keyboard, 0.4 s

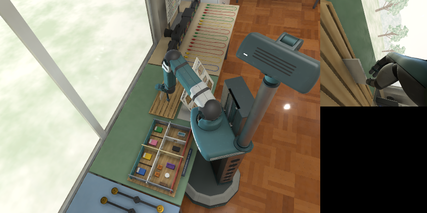R -148 1330 1097, 18 80 57, -93 -4 36, 14, tips 15 32 124, 21 61 125, 4 61 125. Base. Camera 2203, -10 82 57, 99 12 0

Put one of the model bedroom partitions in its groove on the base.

> a1 f7 s6 i2 j1
